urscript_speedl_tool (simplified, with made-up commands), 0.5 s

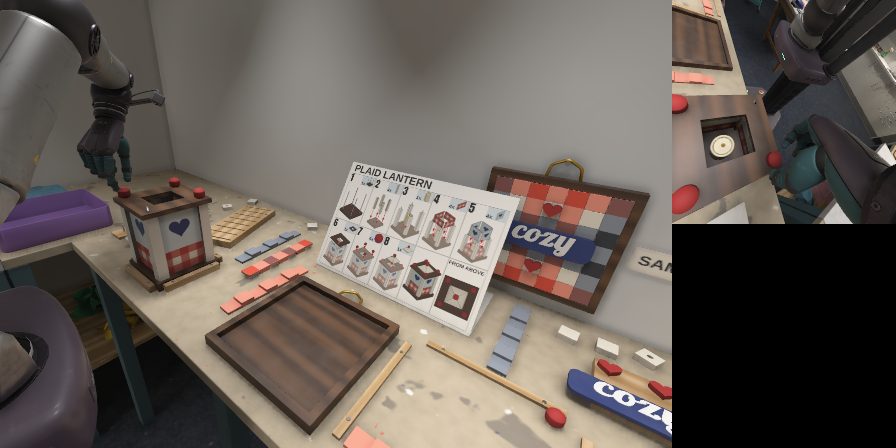R -489 232 708, -1 99 12, 7 12 -99, 22, tips 15 21 125, 15 72 125, 7 43 74, -10 40 66, -21 39 59. Base. Camera 466, 2 41 91, 100 -4 0

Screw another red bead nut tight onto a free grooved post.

speedl(in_tool([0.001, 0.006, 0.033, -0.01, -0.01, -0.14]), a=5)
rq_move(198)
set_thumb([0.000, 0.000, 0.000])
set_index([0.000, 0.000, 0.000])
set_middle([0.000, 0.000, 0.000])
set_ring([0.000, 0.000, 0.000])
set_little([0.000, 0.000, 0.000])
set_base([0.000, 0.000, 0.000])
